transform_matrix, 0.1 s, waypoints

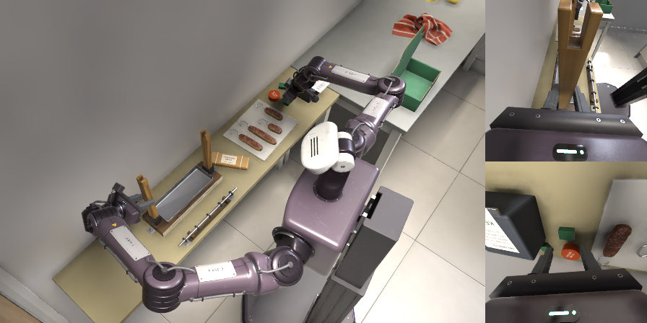R 436 -597 861, 40 -25 -88, 7 97 -24, 53. L 570 181 998, -13 -81 -57, -99 16 1, 27. Base. Camera -26 623 2230, 27 -49 -83, -86 -51 2
right matrix: -0.912 0.070 0.404 0.436 -0.037 0.967 -0.252 -0.597 -0.408 -0.244 -0.880 0.861; gripper: 0.053
left matrix: -0.086 -0.988 -0.132 0.570 -0.566 0.158 -0.809 0.181 0.820 0.005 -0.573 0.998; gripper: 0.027
base: 0.000 0.000 0.000

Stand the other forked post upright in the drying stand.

left matrix: -0.086 -0.987 -0.132 0.570 -0.566 0.158 -0.809 0.180 0.820 0.005 -0.572 0.987; gripper: 0.000
